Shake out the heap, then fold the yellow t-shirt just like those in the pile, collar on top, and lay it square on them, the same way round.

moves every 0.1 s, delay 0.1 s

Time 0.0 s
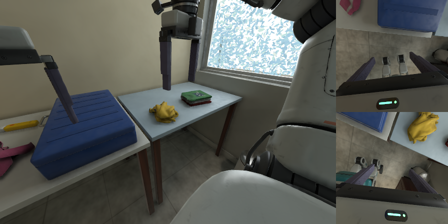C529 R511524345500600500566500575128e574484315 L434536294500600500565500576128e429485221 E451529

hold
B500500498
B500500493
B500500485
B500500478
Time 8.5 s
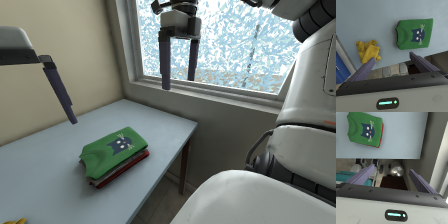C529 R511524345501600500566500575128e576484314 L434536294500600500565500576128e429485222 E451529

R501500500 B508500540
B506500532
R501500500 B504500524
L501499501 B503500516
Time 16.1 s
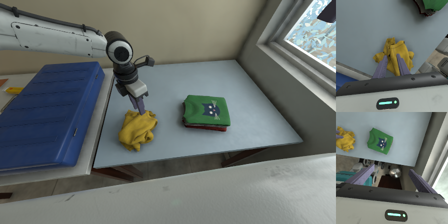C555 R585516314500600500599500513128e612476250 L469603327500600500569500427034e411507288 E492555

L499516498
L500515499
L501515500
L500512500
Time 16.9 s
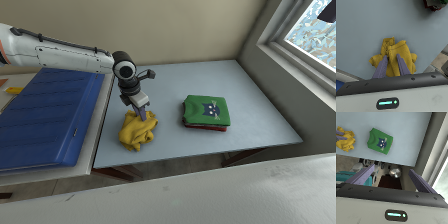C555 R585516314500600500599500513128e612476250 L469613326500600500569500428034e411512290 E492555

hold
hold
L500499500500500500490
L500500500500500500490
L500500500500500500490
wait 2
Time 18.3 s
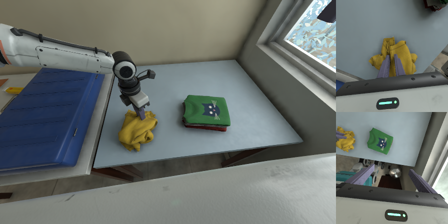C555 R585516314500600500599500513128e612476250 L469613326500600500569500428017e411512290 E492555

L500500500500500500492
hold
hold
hold
L500500500500500500495
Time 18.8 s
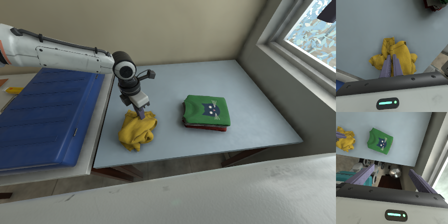C555 R585516314500600500599500513128e612476250 L469613326500600500569500428008e411512290 E492555

hold
hold
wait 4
L499495499e501494499
L499488498
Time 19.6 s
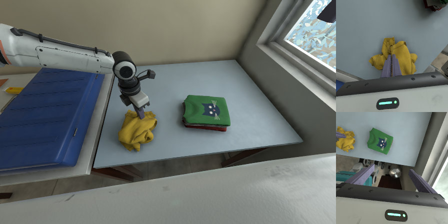C555 R585516314500600500599500513128e612476250 L469613326500600500569500428004e411512290 E492555

L499482496
L498477495
L497475496
L498474496
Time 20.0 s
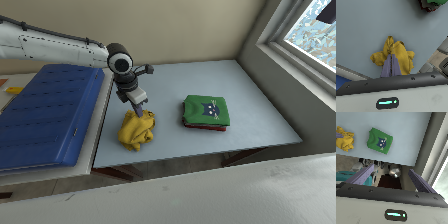C555 R585516314500600500599500513128e613476250 L468606324500600500569500428004e409508288 E492555

L498475495e497486492
L498476496
L498480496
L499486497
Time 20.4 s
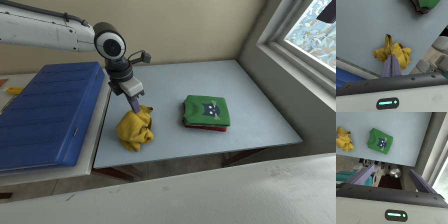C555 R585516314500600500599500513128e612476250 L467595322500600500569500428004e407502284 E492555

L499493499
hold
hold
hold
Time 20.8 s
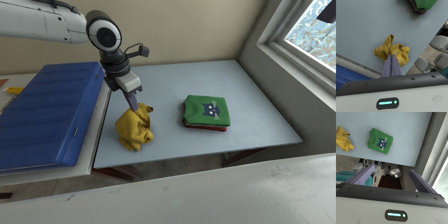C555 R585516314500600500599500513128e612476250 L467591322500600500569500428004e406500283 E492555

hold
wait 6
L501489500501501498500
L502477500502503495500
L504464500503505493500e485490484
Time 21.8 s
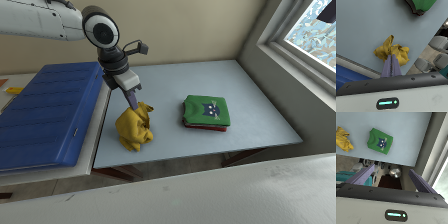C555 R585516314500600500599500513128e612476250 L467588322503600501568499427004e405500282 E492555

L505455500504507491500e483489481
L505451500504508490500e482492481
L505451500504507489500e483494482
L505450501504507489500e486495484
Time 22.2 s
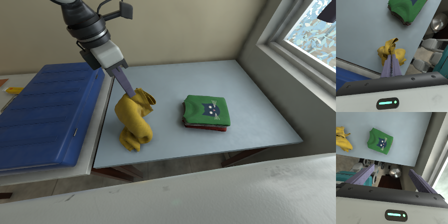C555 R585516314500600500599500513128e612476250 L469568322517598506560495420004e398496275 E492555

L506450501504507490500
L506450501505507490500
L506451502506507489500
L505450502506506489500e493497489
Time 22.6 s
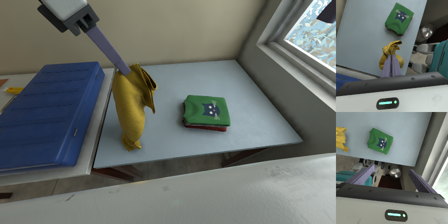C555 R585516314500600500599500513128e612476250 L472545322534594511550493413004e392494268 E492555

L505450503507506489500e494495489
L506450504508506489500e495497492
L506450505508506489500e497498495
R500500500 L505449506508506488500e499498497
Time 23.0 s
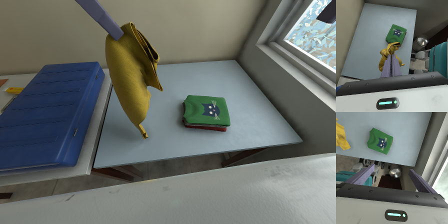C555 R585516314500600500599500513128e612476250 L474523324550585517540495409004e390493264 E492555

L505449507508506488500e501498499
L505449507508505489500e503498501
L506449507508505489500e505497503
L506449508508506488500e507496504
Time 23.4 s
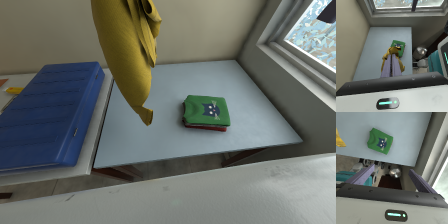C555 R585516314500600500599500513128e613476250 L476500327565572522532500405004e390492264 E492555

L505451508508506489500e509496505
L504460506507504491500e508496505
L503472504505503493500e506497503
L501485502e503499502
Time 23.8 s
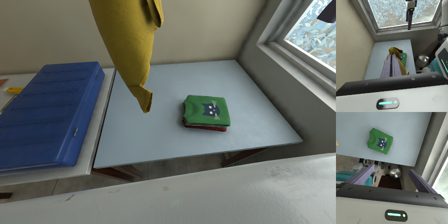C555 R585516314500600500599500513128e612476250 L478481330577559523525506403004e394489266 E492555

Le501500501
hold
hold
hold
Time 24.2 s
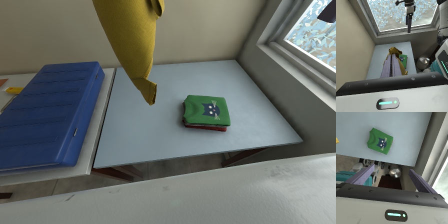C555 R585516314500600500599500513128e612476250 L478478330578557523524507403004e395489266 E492555

hold
E503496
E516476
E536446
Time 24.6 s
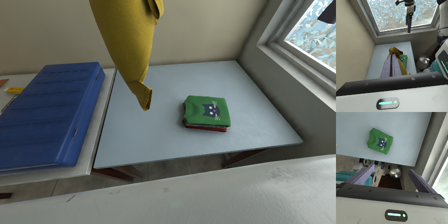C554 R585516313500600500599500512128e613476249 L479478330579558523523507403004e395489267 E492554

E554418
E561408
E553420
E534449
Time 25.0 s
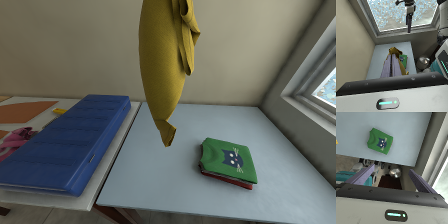C535 R600522289500600500600500490128e613482220 L500484328582558505502507400004e405495285 E505535

hold
hold
hold
hold
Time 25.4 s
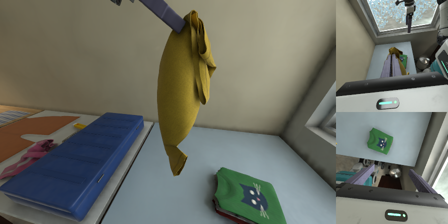C528 R605525279500600500598500482128e612485209 L508487327582558498493507400004e410498292 E510528

hold
hold
hold
hold
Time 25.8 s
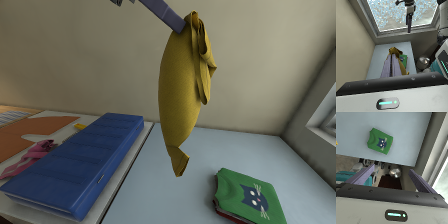C528 R605525279500600500598500482128e612485209 L509487327582558498493507400004e410498292 E510528

hold
hold
hold
hold
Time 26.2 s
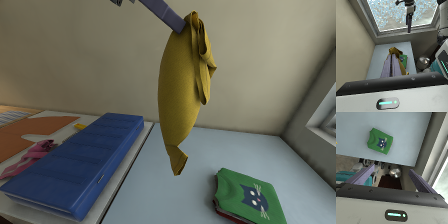C528 R605525279500600500598500482128e612485209 L509487327582558498493507400004e410498292 E510528

hold
hold
hold
L501500502500498499500
L501500504500495499500
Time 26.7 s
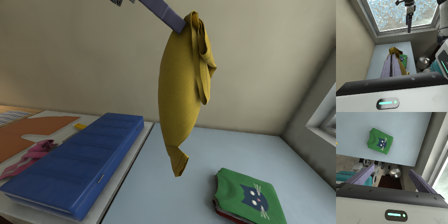C528 R605525279500600500598500482128e612485209 L509487327582557499493507400004e410498292 E510528

L500499505500491500500
L500499506500488500500
L500499507501488500500
L500500508501488500500
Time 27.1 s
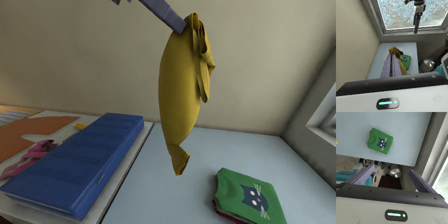C528 R605525279500600500598500482128e612485209 L509487329581557511508507401004e407497290 E510528

L500500508500487500500
L500500507500487500500e495491489
L500499507500488500500e497490489
L500500507500488500500
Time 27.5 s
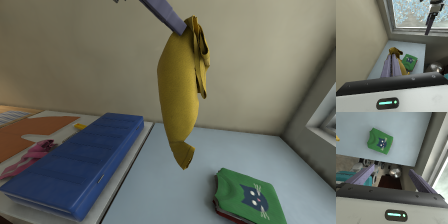C528 R605525279500600500598500482128e612485209 L509487333578557526527507404004e405494286 E510528

L500500507500487500500
L500500507500487500500
L499500506500488500500
L499500507500488500500
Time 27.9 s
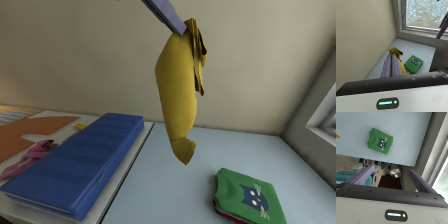C528 R605525279500600500598500482128e612485209 L509487336571557540545507411004e404491282 E510528

L499499507500487500500
L499499507501487500500
L499500506501488500500e506488489
L499500507500488500500e507487489
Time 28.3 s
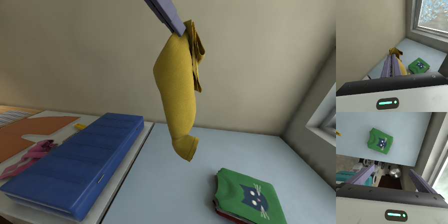C528 R605525279500600500598500482128e612485209 L509487339562557554561507421004e406487278 E510528

L499500507500487500500e509488490
L499500506500488500500e510489492
L498500505500490500500
L498500503500493500500
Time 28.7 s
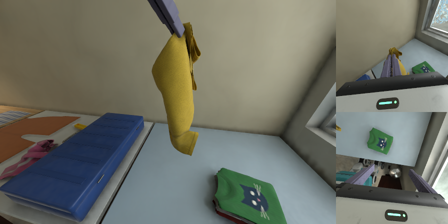C528 R605525279500600500598500482128e612485209 L508487342552557564574507433003e410482274 E510528

hold
L500500500500499500500
hold
hold
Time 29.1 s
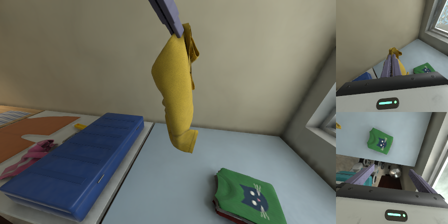C528 R605525279500600500598500482128e612485209 L508487342549557566577507437003e411480273 E510528

hold
hold
hold
hold
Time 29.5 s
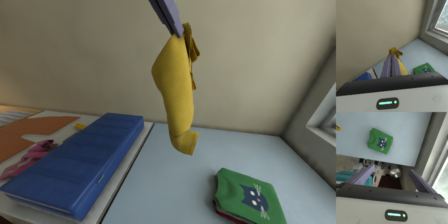C528 R605525279500600500598500482128e612485209 L508487342549557566577507437003e411480273 E510528

hold
hold
hold
hold
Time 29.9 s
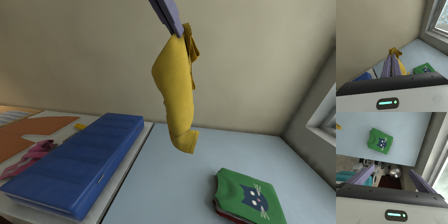C528 R605525279500600500598500482128e612485209 L508487342549557566577507437003e411480273 E510528

hold
hold
hold
hold
hold
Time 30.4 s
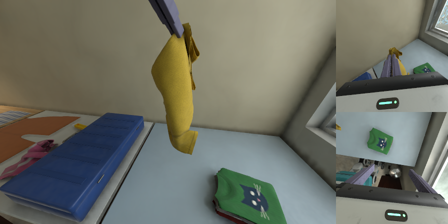C528 R605525279500600500598500482128e612485209 L508487342549557566577507437003e411480273 E510528

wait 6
R500500500500501500500
R501500499500503500500
R502500498501504500500
R503500498502506501500
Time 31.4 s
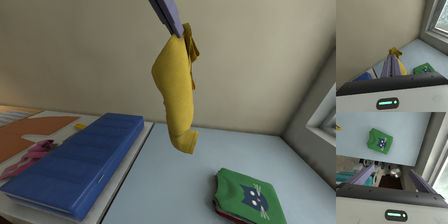C528 R605525279500600500598500480128e612485209 L508487342549557566577507437003e411480273 E510528

R504500497502508501500
R504501496502510501500
R504501496502511501500
R505501496502513501500e505506493
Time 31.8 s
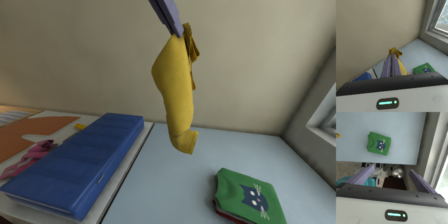C528 R607525277499600503595502468128e613486206 L508487342549557566577507437003e411480273 E510528

R506501496502515502500
R506502495503516503500
R506502494503517503500
R506503494503519503500 L500499500
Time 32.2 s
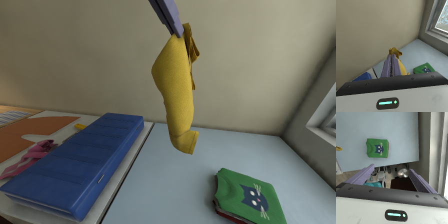C528 R609526275497600507585506448128e615489202 L508487342549557566577507437003e411480273 E510528

R506504495503520504500e507512488
R505504495504521505500e508514488
R506505495503522505500e507513488
R505505496503523506500e507513488
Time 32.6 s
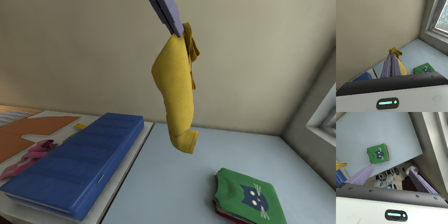C528 R612527273494599514565514425128e617494196 L508487342549557566577507437003e411480273 E510528

R503506497503524507500e507515488
R503507497503525508500e507516488
R503507498503526509500e507517489
R501507499502526510500e507518491
